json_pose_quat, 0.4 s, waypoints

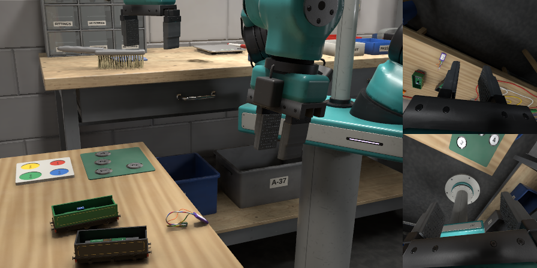R 550 -217 243, 0 0 -100, 0 -100 0, 94. L 694 133 132, 10 -7 -99, 30 95 -4, 34. Camera 1228 369 329, -79 -54 -30, -56 83 0
{"right": {"position": [0.550, -0.217, 0.243], "rotation": [0.000, 1.000, 0.000, 0.000], "gripper": 0.094}, "left": {"position": [0.694, 0.133, 0.132], "rotation": [0.057, 0.149, 0.987, -0.028], "gripper": 0.034}}

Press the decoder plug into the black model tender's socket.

{"left": {"position": [0.721, 0.052, 0.047], "rotation": [0.121, 0.287, 0.949, -0.053], "gripper": 0.026}}
